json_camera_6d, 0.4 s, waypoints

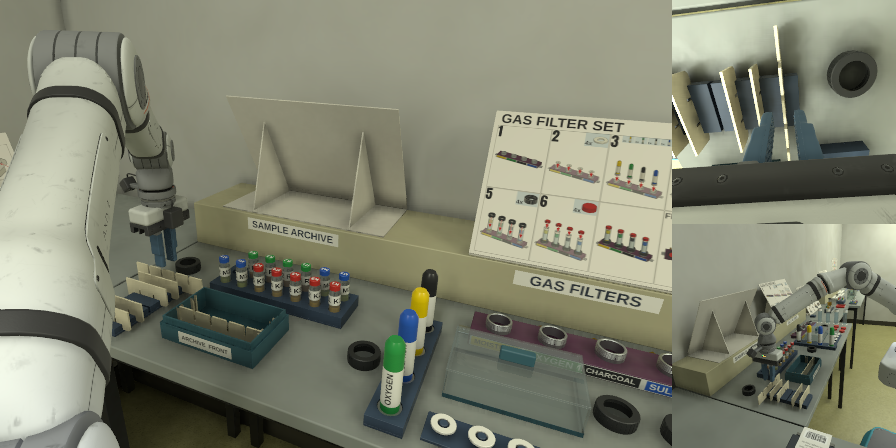R -351 70 908, -3 93 38, 42 -33 85, 20. Camera 486, 3 -93 -37
{"arm": {"position": [-0.351, 0.070, 0.908], "rotation": [-0.908, -0.179, 0.380, 0.419, -0.331, 0.846], "gripper": 0.020}}

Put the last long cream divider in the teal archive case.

{"arm": {"position": [-0.352, 0.101, 0.922], "rotation": [-0.908, -0.179, 0.380, 0.419, -0.331, 0.846], "gripper": 0.020}}
